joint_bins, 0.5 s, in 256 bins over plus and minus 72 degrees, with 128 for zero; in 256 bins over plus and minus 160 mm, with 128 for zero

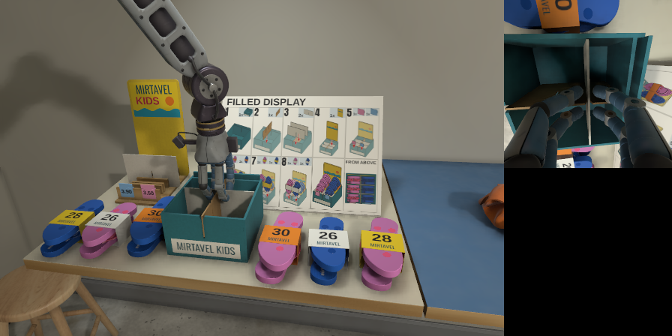R joints 2 50 97 6 29 -53, 819 -6 102, 6 5 -100, 69 72 8, 14, tips 18 -14 146, 18 15 147, -18 15 146, -18 -15 147. Torso joints 525. Base. Camera 514 -662 475, 47 78 -41, 85 -53 -4

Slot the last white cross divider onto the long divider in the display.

118 119 133 126 132 140 28 128 128 128 128 128 128 128 128 128 128 128 128 128 128 128 128
